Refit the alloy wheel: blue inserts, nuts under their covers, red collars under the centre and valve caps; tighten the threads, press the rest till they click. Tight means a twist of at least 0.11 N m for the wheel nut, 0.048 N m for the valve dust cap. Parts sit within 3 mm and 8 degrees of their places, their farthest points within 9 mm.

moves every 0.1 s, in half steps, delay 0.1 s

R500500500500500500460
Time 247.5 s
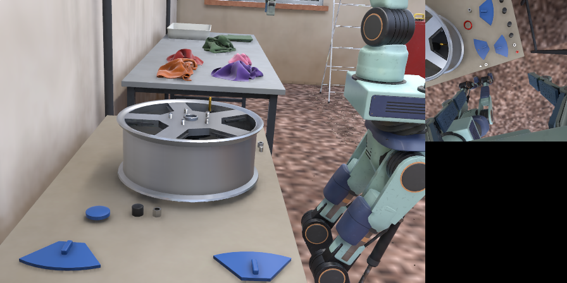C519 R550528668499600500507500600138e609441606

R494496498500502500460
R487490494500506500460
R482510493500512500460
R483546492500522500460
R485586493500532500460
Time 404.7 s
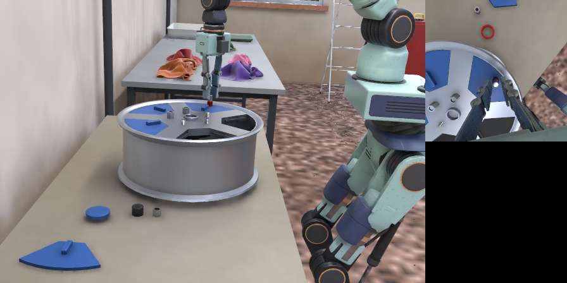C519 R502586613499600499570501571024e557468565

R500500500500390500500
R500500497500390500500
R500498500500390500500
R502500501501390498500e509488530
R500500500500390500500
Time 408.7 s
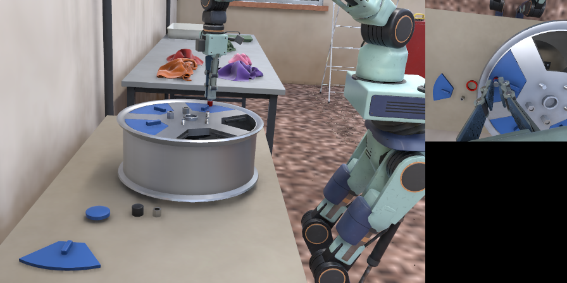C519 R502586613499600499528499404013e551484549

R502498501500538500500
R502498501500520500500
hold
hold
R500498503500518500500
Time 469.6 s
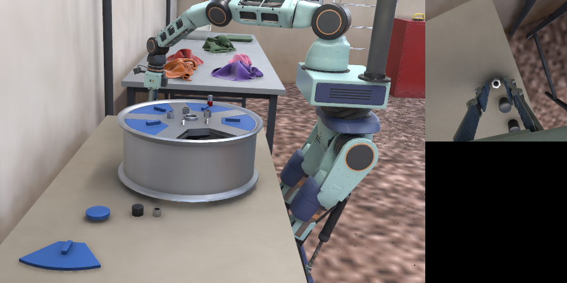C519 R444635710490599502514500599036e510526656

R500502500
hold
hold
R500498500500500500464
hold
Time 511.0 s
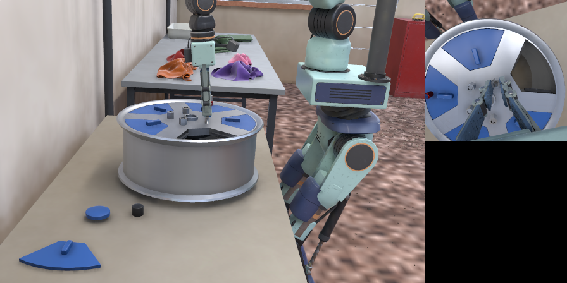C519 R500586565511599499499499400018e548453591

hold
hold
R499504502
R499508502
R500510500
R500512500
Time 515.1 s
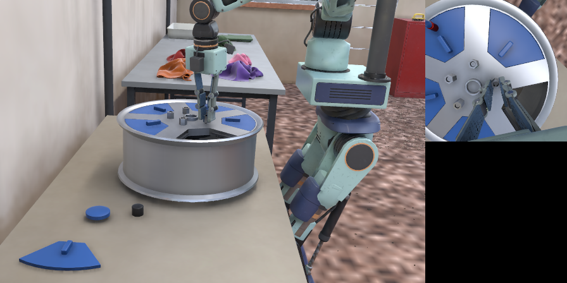C519 R500590564506600507581499442018e574485540

R499498504502476501512
R500498503500448503500
R502498501499418502500
R503500500497396500500e510458526
R502500501497386500500
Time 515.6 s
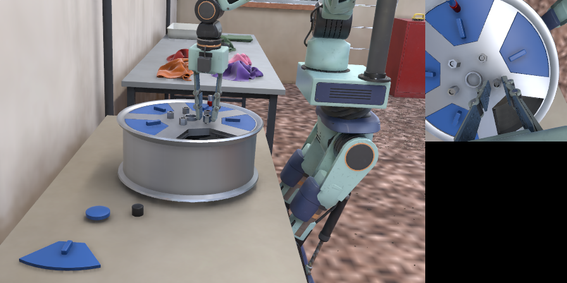C519 R500590565501600508599500484030e575480543

R503502502498384499500
R502500501497384498500e484448546
R500500500498384496500
R502500501500384497500
R502500501498384496500
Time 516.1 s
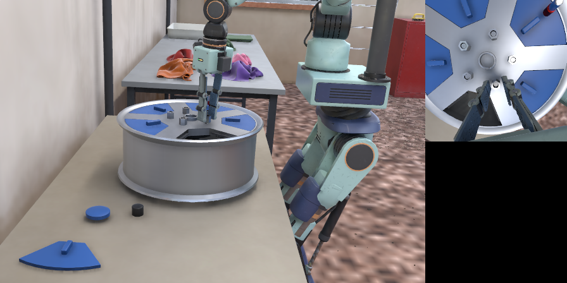C519 R500590565495600503560501580030e573467554

R500500503498384496500e467466551
R499500502501384496500
R498500499501384496500
R498500499501382496500
R500500500502384497500e475488534
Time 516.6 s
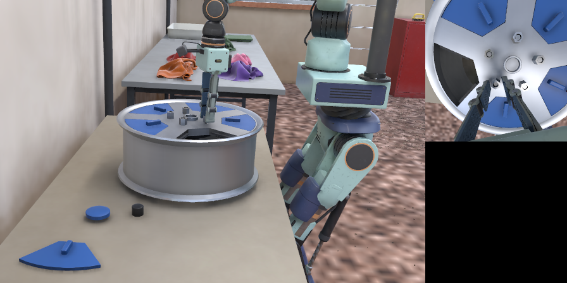C519 R500590566498600498456501590030e564458568

R501500498502382497500
R501502498501384498500
R498500499501384498500e483492528
R500500500502386501500
R501500498500384500500
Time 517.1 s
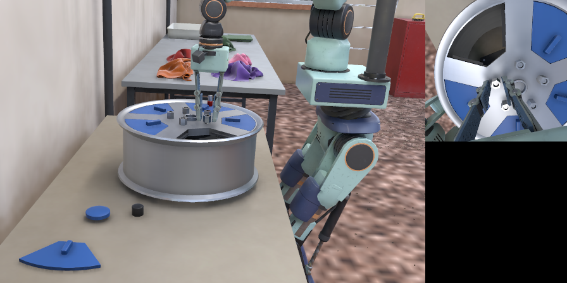C519 R500590566500600499401500513030e558455577

R500500500500384500500
R497500500500384500500e484494526
R500500500500384500500
R501500498500388500500
R500500500500410500500
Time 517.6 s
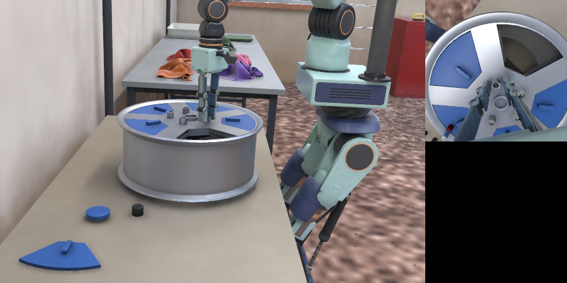C519 R500590565500600499453499412030e553453585

R500500500500436500500
R500500500500466500500
hold
hold
R500500500500508500470
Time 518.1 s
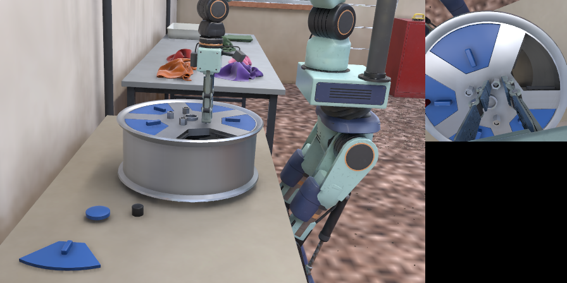C519 R500590565500600499491499400030e551452590

R500500500500520500500
R500502500500542500500e510502485
R503502500500566500500
R500502500500590500500
R500502500500606500500
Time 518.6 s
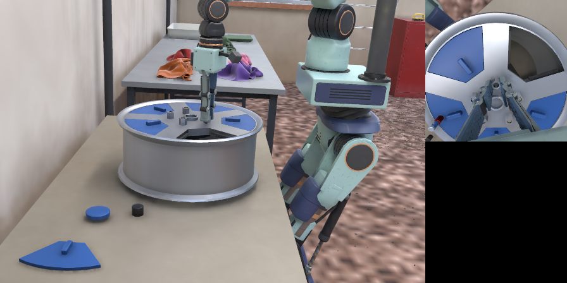C519 R500590565500600499454499411019e552453587

R500502500500612500500e517506465
R500502500500612500500
R500502500500612500500
R500502500500614500500e519510467
R500502500500614500500
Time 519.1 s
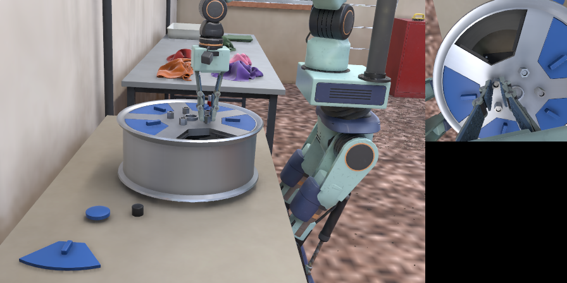C519 R500590565500600499400500496018e556454579

R500500500500612500500
R500500500500614500500e520514462
R500500500500614500500
R500500500500612500500
R502500501500612500500e521518461
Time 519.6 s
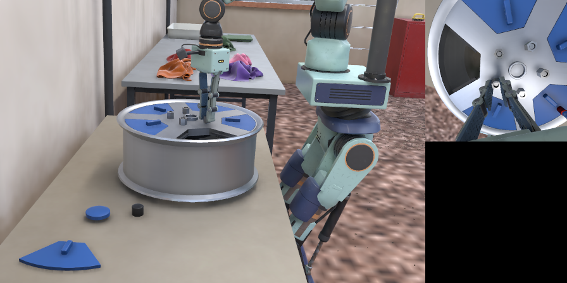C519 R500590565500600499448501586018e562458570

R502500501502612501500
R502500501502614501500
R502500501500612500500e521526461
R500500503500612500500
R502500501502612501500
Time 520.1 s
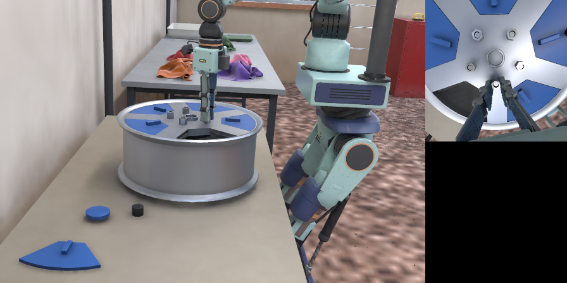C519 R500590565500600499549501587018e567464559

R502500501502614501500e521534461
R502500501500614500500
R502500501502612501500e520536462
R502500501502612501500
R502500501500608500500e515536468
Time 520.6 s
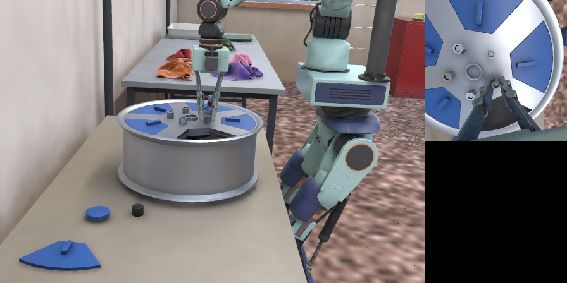C519 R500590565500600499600500499018e572472549

R502500501500588500500
R502500501502564501500
R502500501502534501500
R502500501500510500500
hold
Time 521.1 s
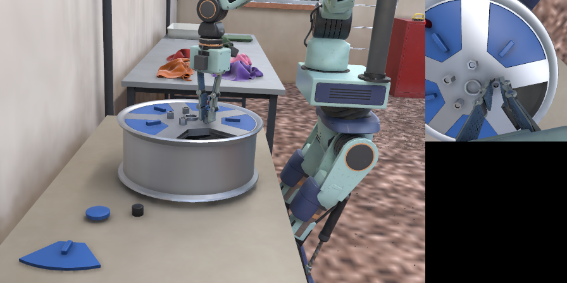C519 R500590565500600499582499442018e574479544

hold
R502500501502476501512
R502500501502448501500e498486509
R502500501500420500500
R500500500500396500500e486468527
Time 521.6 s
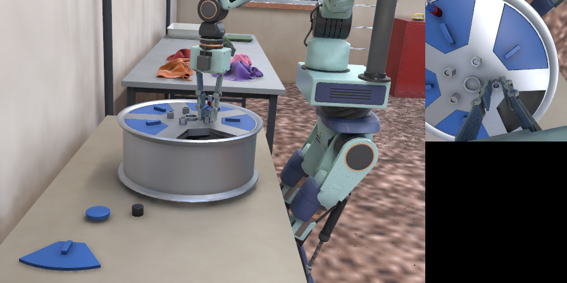C519 R500590565500600499591500457024e574477545

R499500502500384500500
R500500500500382500500e484466533
R498498499500382500500
R498500499501384498500
R499500502500384500500e482470539
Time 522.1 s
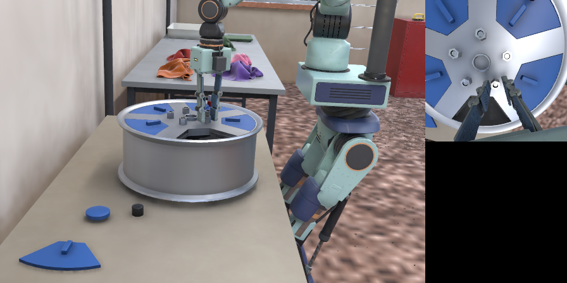C519 R500590565500600499575501566030e570468553

R499500502500384500500
R500498500500384500500
R498498499500384500500e481476536
R500500500500386500500
R501500498500384500500
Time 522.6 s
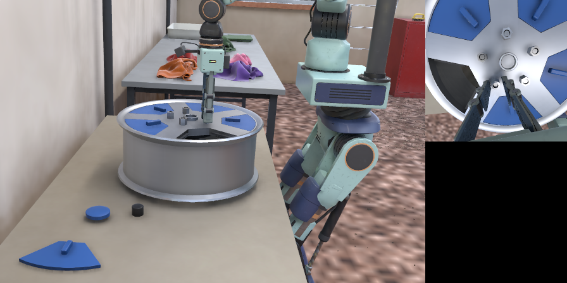C519 R500590565500600499477501597030e564460564

R500500500501384498500
R500500500500384500500e482486532
R501500498500384500500
R502500501500384500500
R500500500500382500500
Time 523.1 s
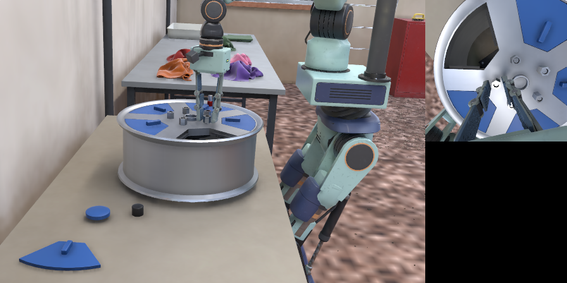C519 R500590565500600499403500523030e559456574

R500500500500384500500e484492530
R500500500500384500500
R500500500500384500500
R500500500500386500500
R500500500500388500500e486496527
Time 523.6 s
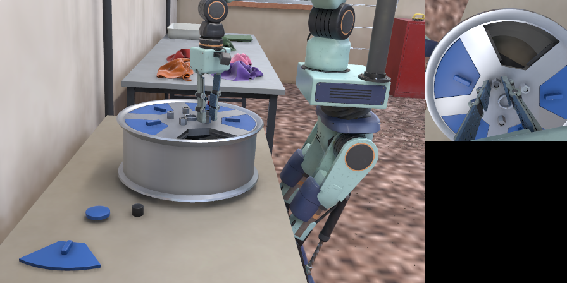C519 R500590566500600499434499425030e554453584

R500500500500408500500
R500500500500436500500
R500500500500466500500
hold
hold
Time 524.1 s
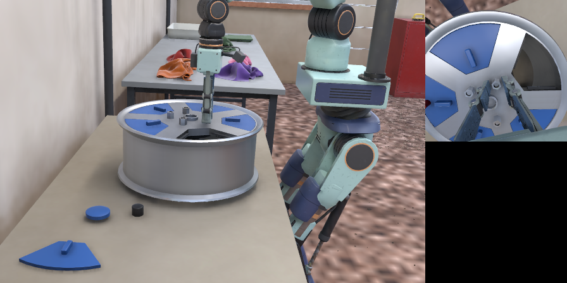C519 R500590566500600499491499400030e551452589

hold
R500500500500500500500
R500500500500504500470
R500500500500512500500
R500500500500530500500
R500500500500554500500
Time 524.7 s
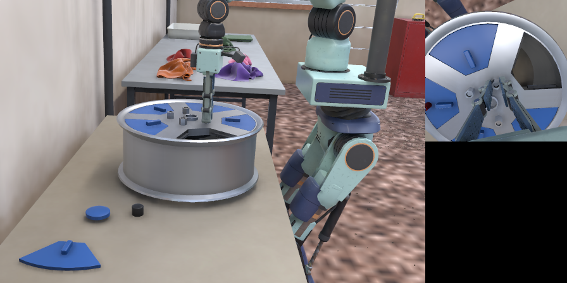C519 R500590565500600499484499401019e551453589

R500500500500576500500e514502476
R500500500500598500500
R500500500500608500500
R500500500500612500500
R500500500500612500500e519508467
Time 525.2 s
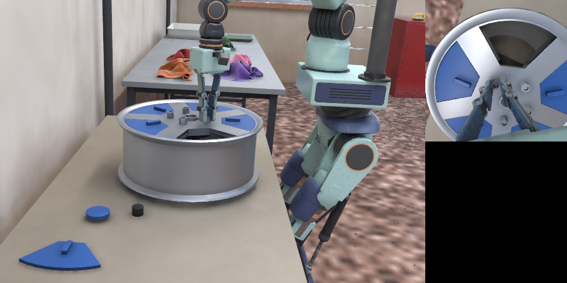C519 R500590565500600499416499446018e554453583

R502500501500614500500
R502500501500612500500
R500500503500614500500e519512464
R500500503500612500500
R502500501500612500500
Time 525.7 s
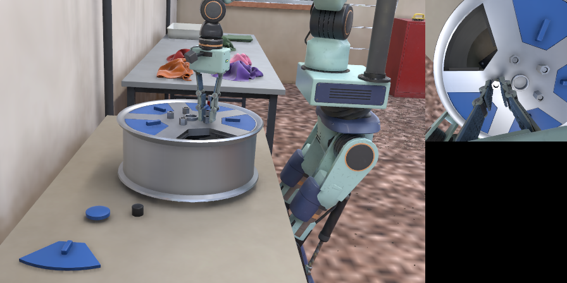C519 R500590565500600499412501548018e559456574

R502500501500612500500e520516462
R502500501500612500500
R502500501502612501500
R502500501500612500500e522524459
R502500501500614500500
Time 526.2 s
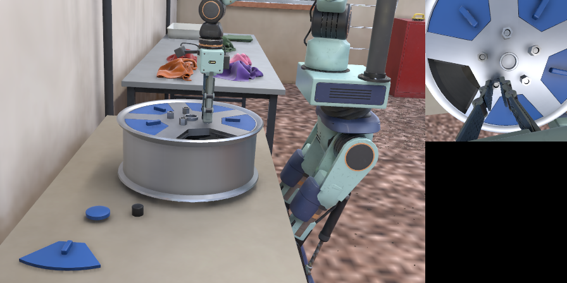C519 R500591565500600499499501600018e564460564

R502500501502612501500
R502500501500612500500e521530461
R502500501500612500500
R502500501502614501500
R502500501500614500500e519534464
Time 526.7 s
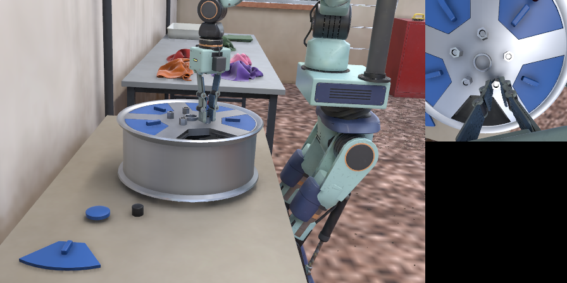C519 R500591565500600499587501549018e569468554

R502498501500612500500
R502498501502614501500
R502498501502600501500e515534471
R502498501500576500500
R500498500500548500500
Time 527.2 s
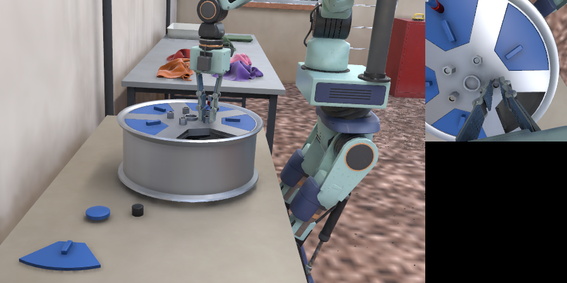C519 R500591565500600499589499455018e574477545

R500498500502520501500
hold
R500498500500500500500
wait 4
R502498501
hold
hold
R502498501500478500512
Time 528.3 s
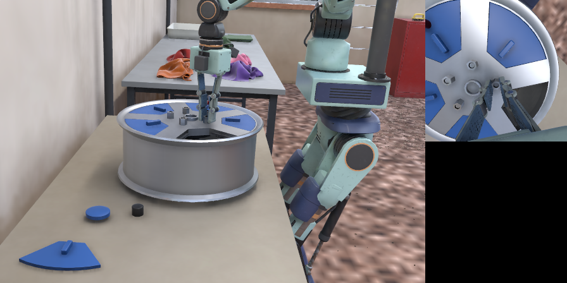C519 R500591565500600499582499442018e574479544

R502498501500450500500e498488509
R502498501500418500500
R501498498501396498500
R498500499501386498500e486466530
R500500500500384500500
